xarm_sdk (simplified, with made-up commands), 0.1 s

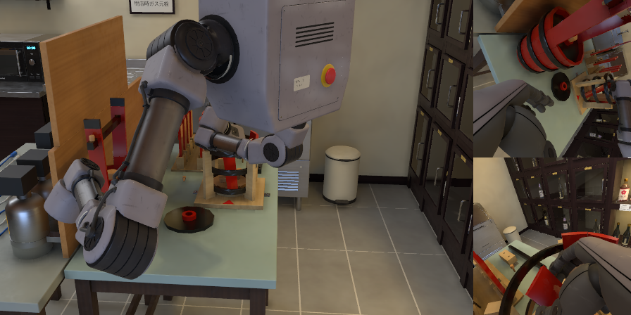R 551 -412 181, 64 -27 -72, -47 -88 -8, 38, tips 15 20 124, 23 73 125, 5 74 125, -12 42 56, -28 39 51. L 278 163 252, -30 -95 -8, -72 17 67, 96, tips 15 12 123, 26 -105 124, 5 -106 125, -16 -106 122, -40 -102 103. Base. Camera -648 813 795, 64 -68 -37, -73 -69 0
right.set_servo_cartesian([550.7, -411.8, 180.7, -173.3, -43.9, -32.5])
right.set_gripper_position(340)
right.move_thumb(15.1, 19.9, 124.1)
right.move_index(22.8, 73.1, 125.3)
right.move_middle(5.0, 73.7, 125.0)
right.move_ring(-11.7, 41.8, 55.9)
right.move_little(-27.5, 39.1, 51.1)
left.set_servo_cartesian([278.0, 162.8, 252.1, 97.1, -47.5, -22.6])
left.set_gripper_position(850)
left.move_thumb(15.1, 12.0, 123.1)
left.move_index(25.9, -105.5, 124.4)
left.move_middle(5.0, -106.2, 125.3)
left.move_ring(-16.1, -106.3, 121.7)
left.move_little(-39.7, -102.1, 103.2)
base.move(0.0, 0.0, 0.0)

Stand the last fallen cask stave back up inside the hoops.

right.set_servo_cartesian([549.2, -411.4, 197.4, -173.2, -47.5, -32.6])
right.set_gripper_position(207)
right.move_thumb(17.9, 47.6, 116.2)
right.move_index(21.9, 58.2, 121.4)
right.move_middle(5.0, 58.3, 120.2)
right.move_ring(-11.5, 41.9, 55.8)
right.move_little(-27.3, 39.2, 51.0)
left.set_servo_cartesian([278.1, 162.8, 252.2, 97.2, -47.5, -22.5])
left.move_thumb(15.0, 12.0, 123.1)
left.move_index(25.9, -105.4, 124.4)
base.move(0.1, -0.1, 0.0)
